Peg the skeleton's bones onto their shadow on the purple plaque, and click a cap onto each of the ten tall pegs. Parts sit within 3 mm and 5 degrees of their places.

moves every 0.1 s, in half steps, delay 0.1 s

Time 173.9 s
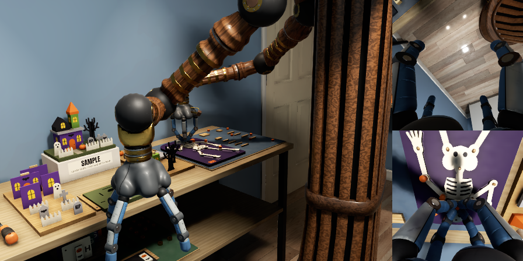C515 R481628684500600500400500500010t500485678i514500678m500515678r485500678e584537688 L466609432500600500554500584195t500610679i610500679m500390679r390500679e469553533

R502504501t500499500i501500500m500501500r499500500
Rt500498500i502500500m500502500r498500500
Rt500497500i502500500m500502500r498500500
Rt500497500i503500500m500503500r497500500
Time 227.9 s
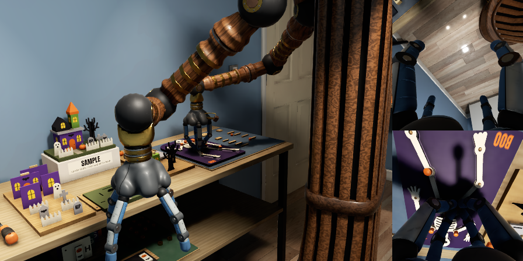C515 R498628656500600500401500487014t500484678i516499678m500517679r484500679e594538690 L466609432500600500554500584195t500610679i610500679m500390679r390500679e469553533

Rt500497500i503500500m500504500r496500500
hold
Rt500498500i502500500m500502500
Ri502501500
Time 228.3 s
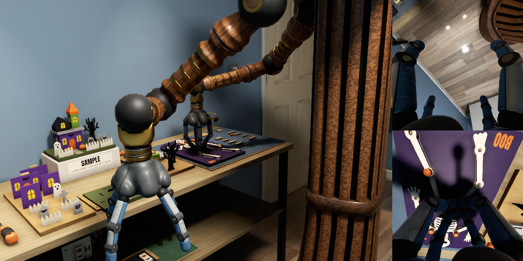C515 R498628656500600500401500487021t500480678i519499678m500521679r480500679e595538690 L466609432500600500554500584195t500610679i610500679m500390679r390500679e469553533

Rt500502501i498501501m500497500r503500500
R500494500t500504501i496501501m500495500r505500500
R500488500t500505500r505500500
R500488500t500506500i494500500m500495500r505500500
Rt500506500i494500500m500495500r505500500
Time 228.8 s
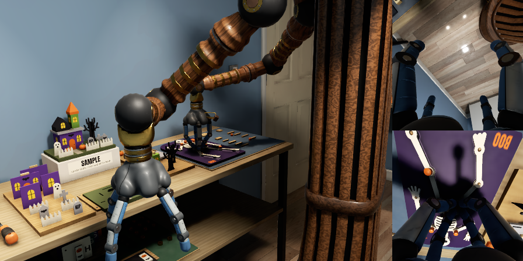C515 R498627656500600500401500487013t500484679i516500679m500517679r484500679e594537691 L466609432500600500554500584195t500610679i610500679m500390679r390500679e469553533

R503500499t500505500i494500500m500495500r506500500
R503504499t500506499i493500499m500494499r506500499
R503510499t500503498i496500497m500497498r503500498
R503516499t500506496i491500494m500492495r508500495
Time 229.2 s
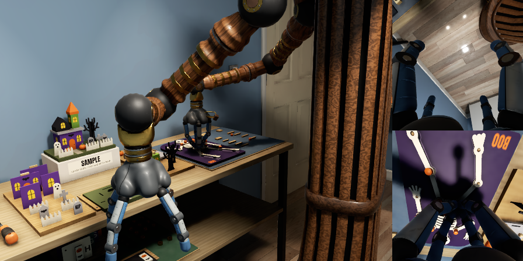C515 R497627656500600500401500487005t500489680i512500681m500513680r487500680e594537691 L466609432500600500554500584195t500610679i610500679m500390679r390500679e469553534

R503522499i491500494
R503526499r508500495e489506494
R503526499
hold
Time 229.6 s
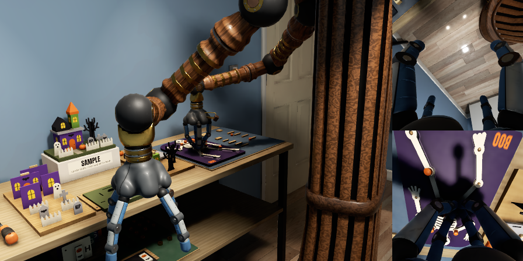C515 R498628656500600500401500487004t500489679i512500679m500513679r487500679e594537691 L466609431500600500554500584195t500610679i610500679m500390679r390500679e469553534

hold
hold
R502512501t500503499i495500498m500496498r504500498
R502498501t500501500i499500500m500500501r500500501
R502484501t500499500i501500500m500501500r499500500
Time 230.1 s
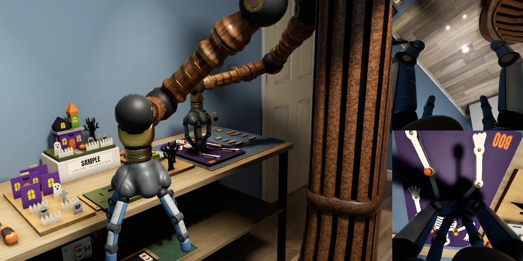C515 R498627656500600500401500487005t500488679i513500679m500513679r487500679e594537691 L466609432500600500554500584195t500610679i610500679m500390679r390500679e469553534

R505474504500502500500t500498499i501500499m500502499r498500499
R520470526500508500500t500494499i505500499m500505499r495500499
R538476554502516501500t500491500i509500500m500509500r492500500
R554484576500524500500i508500500m500507501e563486514
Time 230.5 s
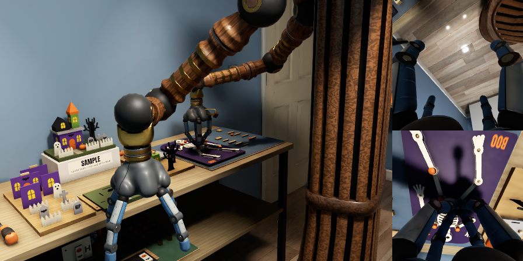C515 R500623660500600500400500491012t500484678i515500679m500516678r484500678e600535693 L465609432500600500554500584195t500610679i610500679m500390679r390500679e469553533

R560492589500528500500e570486512
R562498594500530500500e572490506
R562500594500530500500e570492501
R562498594501528498500e564492499
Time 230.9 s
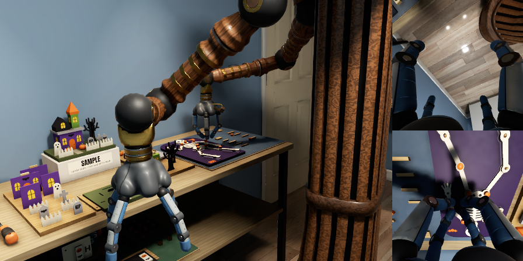C515 R515621682500600500401500515023t500479679i522500679m500521679r478500679e617532694 L466609432500600500554500584195t500610679i610500679m500390679r390500679e469553533

R563498592501528498500e558492497
R563500592500530500500e554494496
R561500592500530500500e551494495
R561502592502528501500e542496494
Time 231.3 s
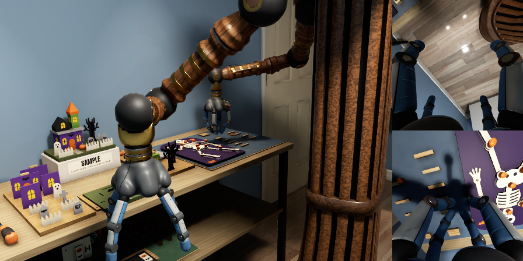C515 R527621701500600499406500534023t500479679i522500679m500521679r478500679e630531693 L466609432500600500554500584195t500610679i610500679m500390679r390500679e469553533

R558504588503528499500e534496495
R553506578501526498500e525498496
R544506567500520500500e518498496
R536506553502516501500
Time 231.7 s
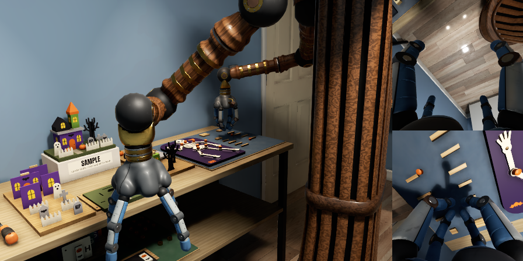C515 R539623719500600499415501552023t500479679i522500679m500521679r478500679e638530692 L466609432500600500554500584195t500610679i610500679m500390679r390500679e469553534

R528506540503514499500
R520506528503510499500
R515506518502506501500
R507506509
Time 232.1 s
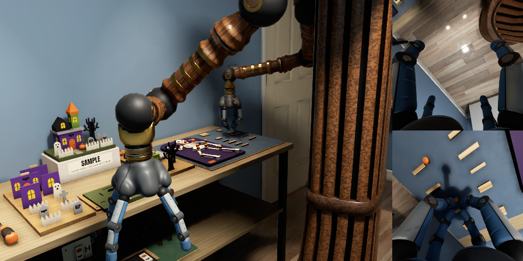C515 R545625728500600500420500560023t500479679i522500679m500521679r478500679e640531691 L466609432500600500554500584195t500610679i610500679m500390679r390500679e469553534

R503504503500502500500
hold
R501498498
hold
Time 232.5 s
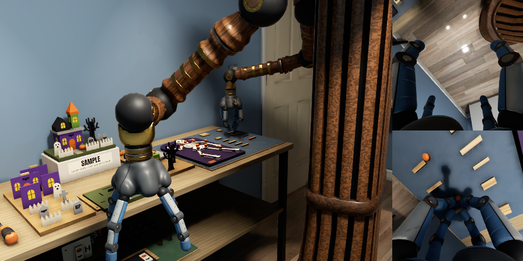C515 R545626729500600500421500561023t500479679i522500679m500521679r478500679e639531691 L466609432500600500554500584195t500610679i610500679m500390679r390500679e469553534

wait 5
R499496496
hold
hold
hold
R501504490t500505500i495500500m500495500r505500500
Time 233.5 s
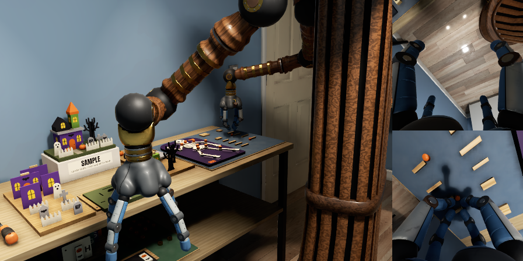C515 R545625729500600500421500561023t500479679i522500679m500521679r478500679e639531691 L466609432500600500554500584195t500610679i610500679m500390679r390500679e469553534

R502508484
R503512486t500506500i495500500m500495500r505500500
R501516492t500506500i495500500m500494500r505500500
R500514494t500505500i495500500m500495500r505500500
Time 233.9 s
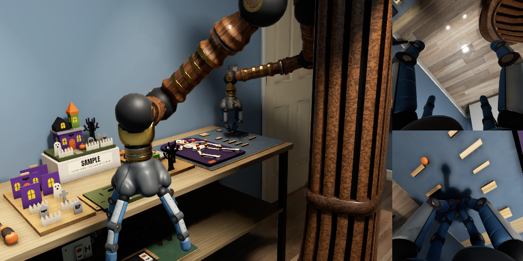C515 R545629727500600500421500561011t500485679i517500679m500516679r484500679e640533690 L466609432500600500554500584195t500610679i610500679m500390679r390500679e469553534

R501510496t500506500i494500500m500494500r506500500
R501508498t500506500i494500500m500494500r506500500
R501508498t500506499i494500499m500494499r506500499e493500502
R501506496t500504498e495498502
